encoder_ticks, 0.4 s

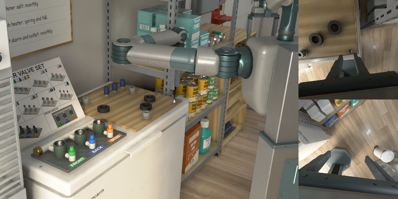R joints 112 34 -81 110 -65 103 -100, 504 -141 1161, 0 0 -100, 0 -100 0, 128. L joints 90 67 -85 133 93 -94 111, 437 332 951, -1 1 -100, 71 -70 -1, 40. Torso joints 673. Base. Camera -1382 915 1691, 89 -22 -40, -23 -97 4
3326,2441,1122,3298,1308,3219,907,128,3069,2814,1078,3559,3105,980,3310,40,673,0,0,2048

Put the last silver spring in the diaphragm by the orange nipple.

3326,2441,1122,3299,1308,3219,907,128,3058,2804,1075,3554,3094,991,3313,40,673,0,0,2048
